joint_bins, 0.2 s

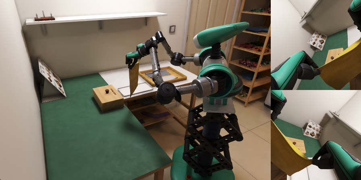R joints 77 28 -38 106 37 -99 36, 577 -109 355, 26 -1 -97, 96 13 25, 0, tips 13 40 125, 17 50 125, 6 45 63, -10 43 56, -22 41 51. L joints 88 36 -52 105 47 -92 45, 580 107 356, 25 0 -97, -96 12 -25, 0, tips 16 -39 126, 16 -52 126, 6 -45 63, -10 -43 56, -22 -42 51. Torso joints 245. Base. Camera 203 1243 815, 25 -85 -47, -96 -28 0

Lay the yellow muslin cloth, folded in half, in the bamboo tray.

128 128 128 127 128 129 128 1 128 128 128 128 128 128 128 128 128 128 128 128 128 128 128 128 128 128 127 128 129 127 0 128 128 128 128 128 128 128 128 128 128 128 128 128 128 128 128 133 120 101
